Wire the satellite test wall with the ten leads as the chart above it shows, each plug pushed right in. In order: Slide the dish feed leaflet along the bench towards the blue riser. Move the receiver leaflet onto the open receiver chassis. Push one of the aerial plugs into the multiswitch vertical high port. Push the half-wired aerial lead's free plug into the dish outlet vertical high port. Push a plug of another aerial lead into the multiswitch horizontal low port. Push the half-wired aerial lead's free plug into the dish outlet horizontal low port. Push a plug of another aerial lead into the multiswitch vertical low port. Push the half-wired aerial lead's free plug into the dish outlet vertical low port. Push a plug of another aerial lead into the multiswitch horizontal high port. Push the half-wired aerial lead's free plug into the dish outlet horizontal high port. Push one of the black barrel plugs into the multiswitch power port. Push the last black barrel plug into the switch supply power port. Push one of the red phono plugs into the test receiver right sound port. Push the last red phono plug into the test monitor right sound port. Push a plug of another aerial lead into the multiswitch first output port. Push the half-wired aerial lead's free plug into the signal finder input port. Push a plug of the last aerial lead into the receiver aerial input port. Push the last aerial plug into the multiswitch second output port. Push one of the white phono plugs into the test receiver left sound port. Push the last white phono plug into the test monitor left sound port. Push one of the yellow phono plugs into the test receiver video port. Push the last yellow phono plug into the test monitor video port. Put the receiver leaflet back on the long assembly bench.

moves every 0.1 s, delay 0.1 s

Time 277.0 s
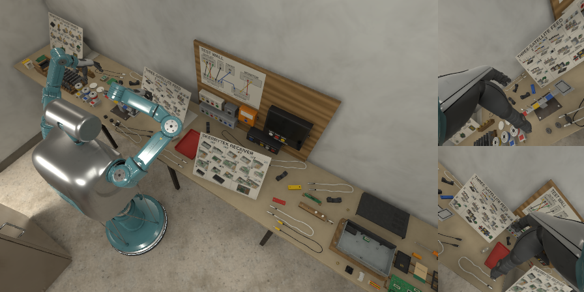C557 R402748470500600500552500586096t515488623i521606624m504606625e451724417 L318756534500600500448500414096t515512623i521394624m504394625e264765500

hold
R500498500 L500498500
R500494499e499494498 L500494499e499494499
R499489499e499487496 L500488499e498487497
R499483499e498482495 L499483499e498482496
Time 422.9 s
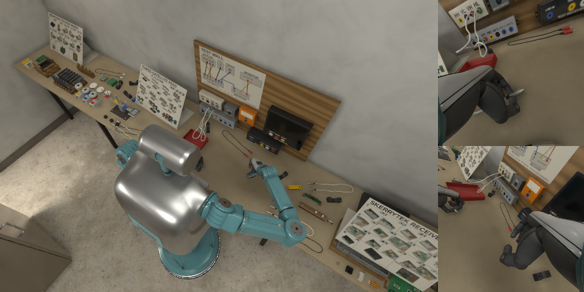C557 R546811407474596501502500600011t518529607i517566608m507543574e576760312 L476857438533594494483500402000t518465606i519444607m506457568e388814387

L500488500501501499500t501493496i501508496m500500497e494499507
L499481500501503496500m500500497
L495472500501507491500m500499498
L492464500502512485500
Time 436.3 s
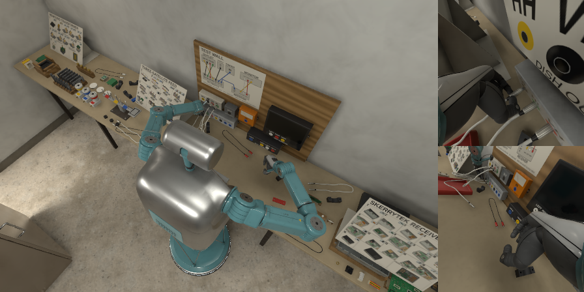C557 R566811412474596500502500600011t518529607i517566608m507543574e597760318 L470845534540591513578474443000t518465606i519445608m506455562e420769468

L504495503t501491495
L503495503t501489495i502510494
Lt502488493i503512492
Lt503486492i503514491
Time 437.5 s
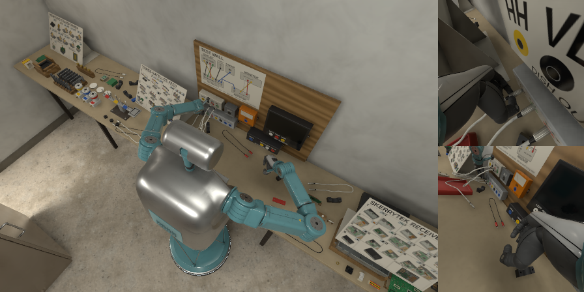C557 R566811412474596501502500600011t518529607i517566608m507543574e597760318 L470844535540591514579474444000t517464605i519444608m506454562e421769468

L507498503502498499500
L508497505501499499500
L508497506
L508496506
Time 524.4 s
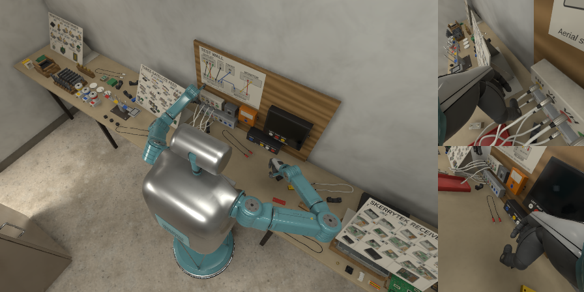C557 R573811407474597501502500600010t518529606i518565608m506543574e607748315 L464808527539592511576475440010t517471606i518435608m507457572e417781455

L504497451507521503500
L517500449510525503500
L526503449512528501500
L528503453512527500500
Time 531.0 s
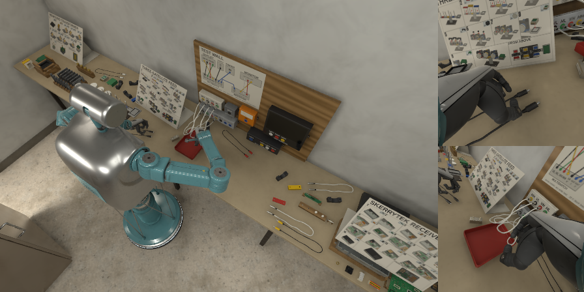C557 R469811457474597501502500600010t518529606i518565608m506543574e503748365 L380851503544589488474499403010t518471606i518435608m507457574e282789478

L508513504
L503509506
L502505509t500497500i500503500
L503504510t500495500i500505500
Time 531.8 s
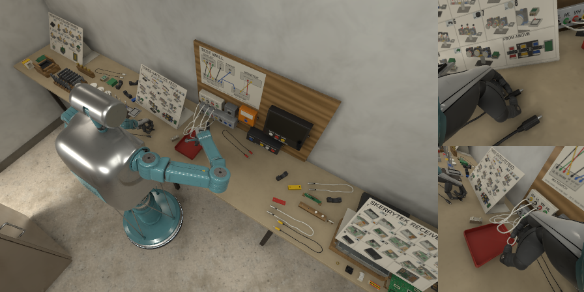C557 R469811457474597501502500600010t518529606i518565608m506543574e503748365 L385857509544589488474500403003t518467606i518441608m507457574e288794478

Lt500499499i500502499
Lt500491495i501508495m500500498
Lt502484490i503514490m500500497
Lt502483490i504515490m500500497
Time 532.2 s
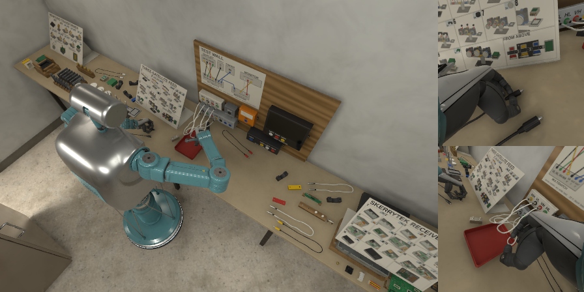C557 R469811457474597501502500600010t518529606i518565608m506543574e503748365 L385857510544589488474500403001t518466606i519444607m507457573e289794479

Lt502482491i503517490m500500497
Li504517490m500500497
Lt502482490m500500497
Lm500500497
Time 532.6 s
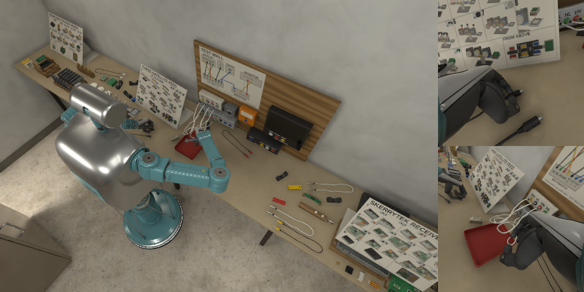C557 R469811457474597501502500600010t518529606i518565608m506543574e503748365 L385857510544589488474500403000t518464606i519444607m507456569e289794479

L499500499
L499496499i504517488m500500497
L500488499
L502479499501501500500t502486492i503514491m500500497
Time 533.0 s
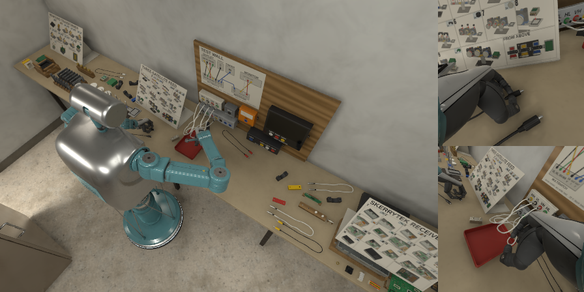C557 R469811457474597501502500600010t518529606i518565608m506543574e503748365 L385857509544589488474499403000t518464606i519444608m507456566e288794479

L504466496504502498500t501490495i502511494m500500497e493490508
L506455494506503496500t501493496i502508495m500499498e491487508
L507448493504507494500t501491496i501509495e489480513
L507446493500512494500t501489494i501511493e488469521
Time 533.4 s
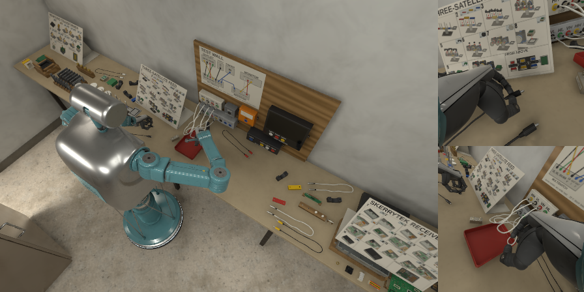C557 R469811457474597501502500600010t518529606i518565608m506543574e503748365 L387843508546588491472505404000t518465606i520444608m507456562e285790481

L504452496493517495500t502487493i502512492e488456530
L502459499488520497500t503485492i503514491e491450531
L501462500486521498500t503483489i501517488
L501464501486519499500t503482489i503517488
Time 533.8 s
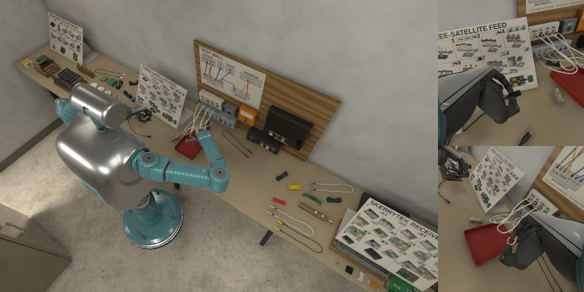C557 R469811457474597501502500600010t518529606i518565608m506543574e503748365 L389822505548584474451501413000t517465606i520444608m507455562e281773492

L500465502486517500500
L500461501486518500500
L500451500486520500500
L499441498487520499500
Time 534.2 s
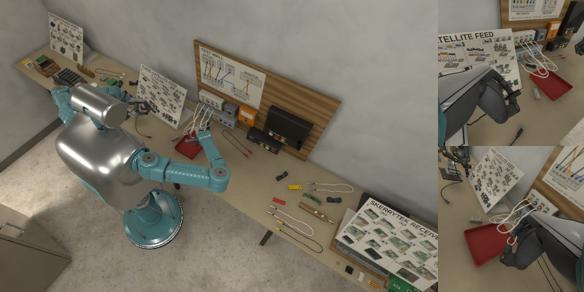C557 R469811457474597501502500600010t518529606i518565608m506543574e503748365 L388803504535574443427483433000t518464606i519444608m507455562e283759501

L498436496488519498500
L498434496489516497500
L498434497491511496500
L497434498493506494500
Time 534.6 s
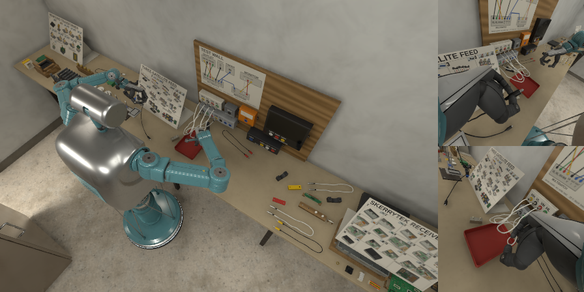C557 R469811457474597501502500600010t518529606i518565608m506543574e503748365 L387776502521563425413477457000t518464606i519445607m507455562e288756506

L496434498495501493500
L496434498496497493500
L496435498497495495500e503480505
L495437497499494497500t502484491i503515490
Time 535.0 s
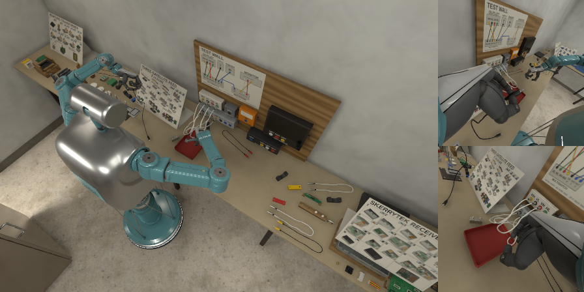C557 R469811457474597501502500600010t518529606i518565608m506543574e503748365 L385750501526556421411482458000t518465606i519445607m507455562e289752507

L496440495500492499500t503482489i504517488
L500449495500489500500t502484491i503515490
L507463496501484499500t503482489i504517488
L513476496502480498500t502485491i503515490
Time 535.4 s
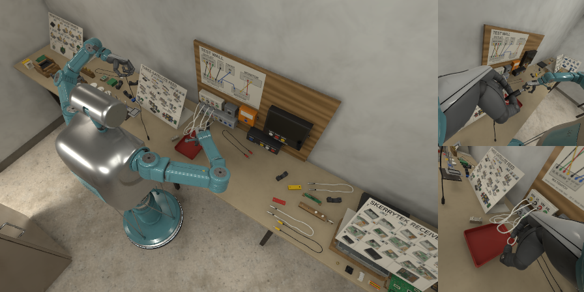C557 R469811457474597501502500600010t518529606i518565608m506543574e503748365 L384725499536555425416484448000t518465606i519444608m507455562e292743510

L518486496502478498500t501489494i502511493m500499499
L521491496502476499500t501493496i501508495
L522493496502475499500t501492496i501509495
L522493496503475498500t501490495i501510494m500500501
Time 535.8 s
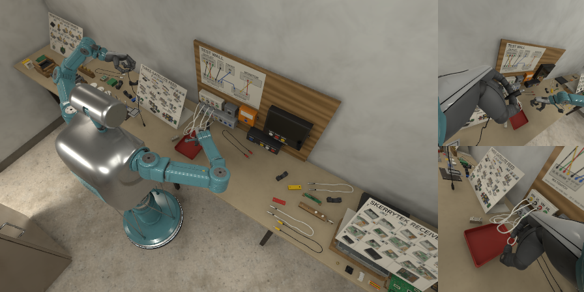C557 R469811457474597501502500600010t518529606i518565608m506543574e503748365 L394717498561557445441488421000t518465606i519445608m507454562e295735511

L521493495503475499500t502487493i503512492
L521493495503475499500
L522493496503475499500e537469506
L522493496503475500500t502485492i503514491e540461501
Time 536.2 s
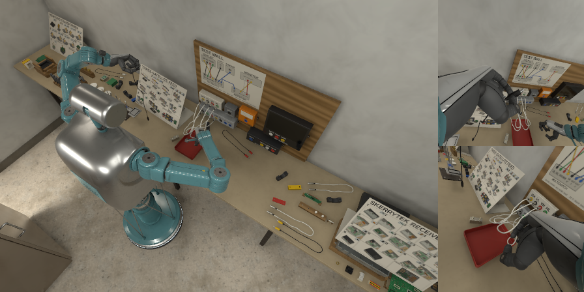C557 R469811457474597501502500600010t518529606i518565608m506543574e503748365 L402715498576558470469492405000t518465606i519445608m507455562e304728514

L521492496503476500500t502484491i503515490
L518493496503479500500t502482489i504517488
L513496497502484500500
L508498498501490500500t502485492i503515490
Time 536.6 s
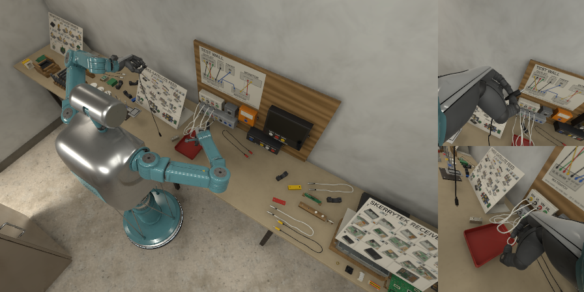C557 R469811457474597501502500600010t518529606i518565608m506543574e503748365 L411712497581558500503496400000t518465606i519444608m507455563e322712514

Lt501489495i502511493m500500499
Lt501493497i502508495
hold
hold
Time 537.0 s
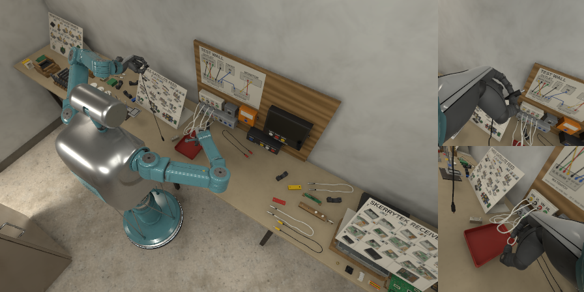C557 R469811457474597501502500600010t518529606i518565608m506543574e503748365 L413711497581558508512497401001t518465606i521445608m507455562e327709512

hold
hold
L501500500
hold
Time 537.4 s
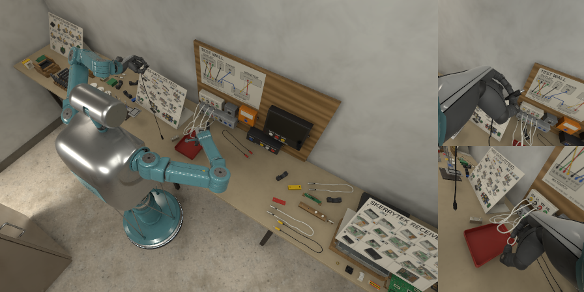C557 R469811457474597501502500600010t518529606i518565608m506543574e503748365 L413711497581558508511497401001t518465606i520445608m507455562e327709512

hold
hold
B500499500
B500496500
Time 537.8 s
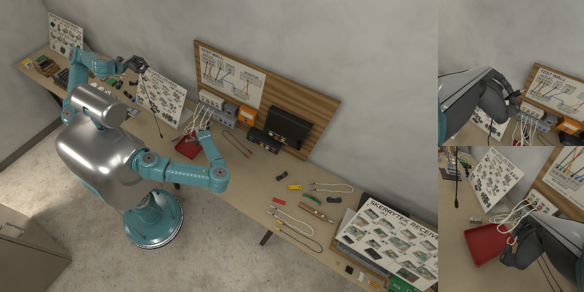C557 R469811457474597501502500600010t518529606i518565608m506543574e503748365 L414711497581558508511497401001t518465606i520445608m507455562e328709512

B501491500
B502484500
B503477500
B503470500
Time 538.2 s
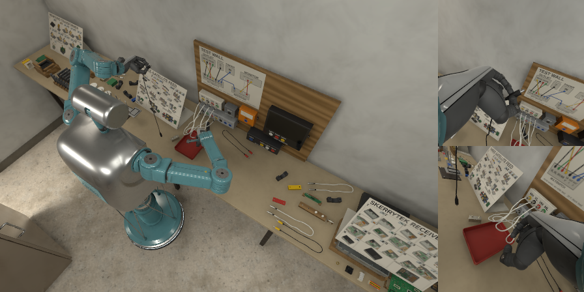C557 R474811455475597501502500600010t518529606i518565608m506543574e509748362 L418711495581558508511497401001t518465606i520445608m507455562e334709509

B503464500
Lt502492496m500500501 B504458500
B505452500
B505448500
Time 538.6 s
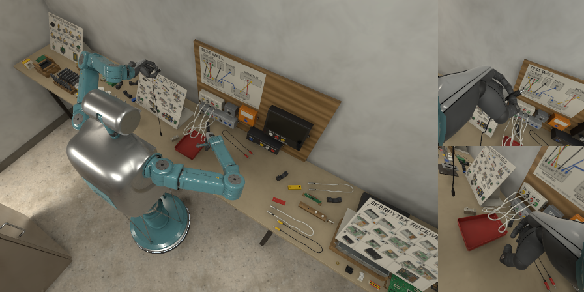C557 R487811448475597501502500600010t518529606i518565608m506543574e520748356 L431711488581558508511497401001t518465606i520445608m507455562e345709503

B506444500
B506440500
B506436500
L501500499 B507434500
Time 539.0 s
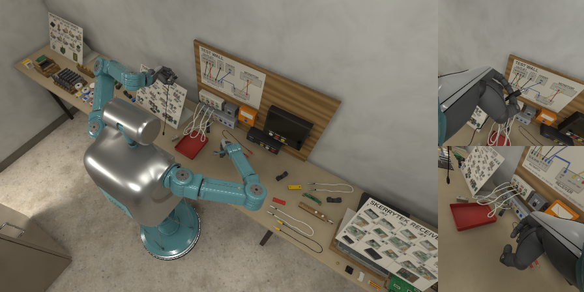C557 R512811435474597501502500600010t518529606i518565608m506543574e549748341 L457711474581558508511497401001t518465606i520445608m507455563e374709488

B507432500
B507431500
B507430500
B507431500
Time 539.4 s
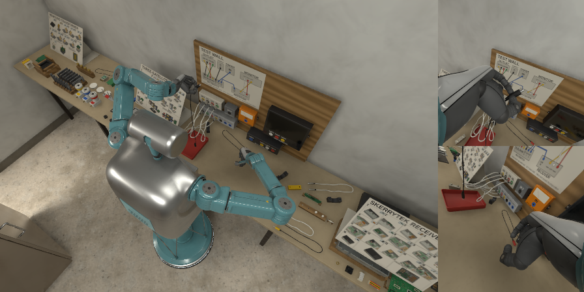C557 R540811420474597501502500600010t518529606i518565608m506543574e577748326 L484711460581558508511497401001t518465606i520445608m507455563e402709473

B507432500
B506433500
B506436500
B506439500
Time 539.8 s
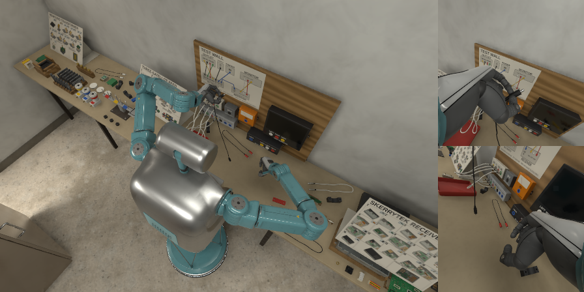C557 R564811407474597501502500600010t518529606i518565608m506543574e597748315 L508711447581558508511497401001t518465606i520445608m507455563e422709463

B506442500
B506446500
B505452500
B504457500
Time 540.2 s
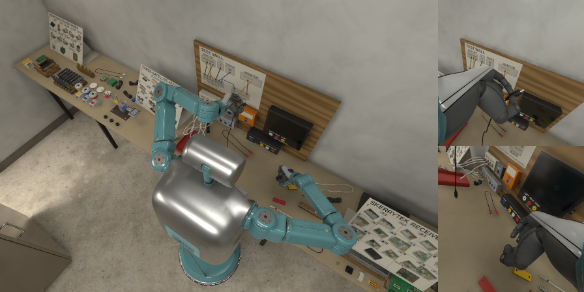C557 R588811395474597501502500600010t518529606i518565608m506543574e621748303 L532711435581558508511497401001t518465606i520445608m507455563e446709450

B504462500
B503468500
B502475500
B502482500
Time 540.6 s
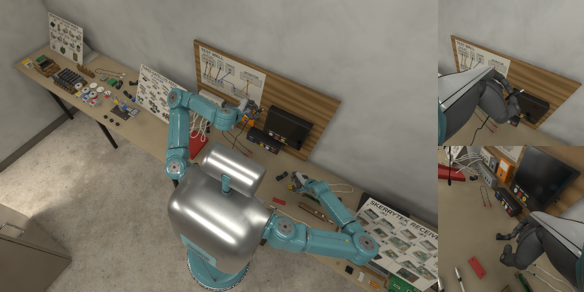C557 R604811386474597501502500600010t518529606i518565608m506543574e639748294 L549711426581558508511497401001t518465606i520445608m507455563e463709441

Lt503492496 B501489500
B501495500
hold
hold
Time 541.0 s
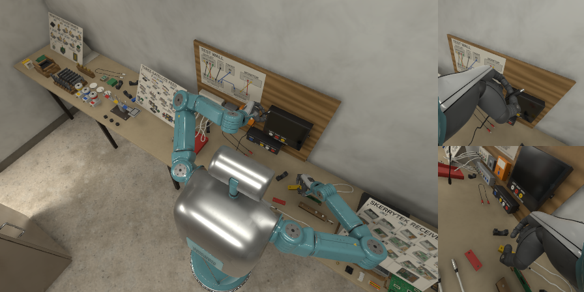C557 R608811384474597501502500600010t518529606i518565608m506543574e641748292 L552711424581558508511497401001t519465606i520445608m507455563e466709440

hold
hold
hold
hold
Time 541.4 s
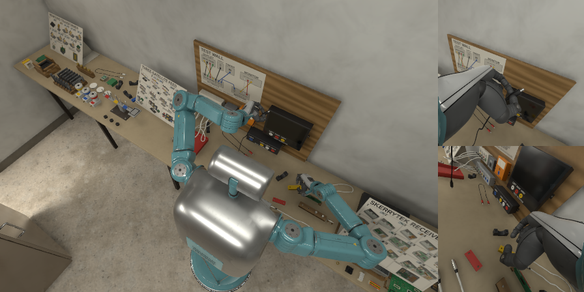C557 R608811384474597501502500600010t518529606i518565608m506543574e641748292 L552711424581558508511497401001t520465606i520445608m507455563e466709440

hold
hold
L501509499499500502500e498498499
L503520500497499505500e498496498
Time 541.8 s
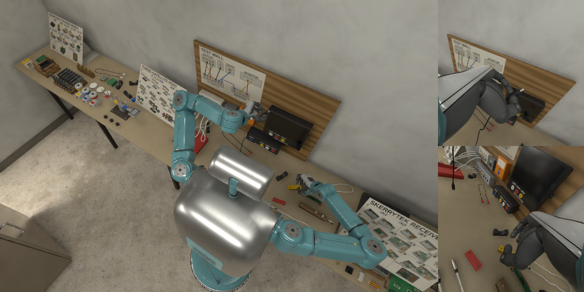C557 R608811384474597501502500600010t518529606i518565608m506543574e641748292 L552711424581558508511497401001t520465606i520445608m507455563e466709440

L503534501494499508500e502503501
L502546503491499510500e505514506
L498553509488498511500e499521509
L491554516487497511500
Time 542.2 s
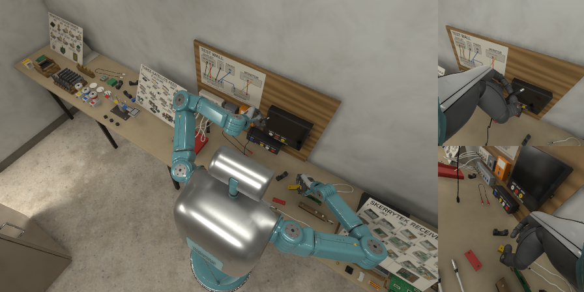C557 R608811384474597501502500600010t518529606i518565608m506543574e641748292 L553728425573569502514488402001t520465606i520445608m507455563e466713441

L484552521488498510500t502491496i501509494
L478548525489500508500t501492497i500508495
L472543528492502506500
L468540531495503505500t502491496i501509494
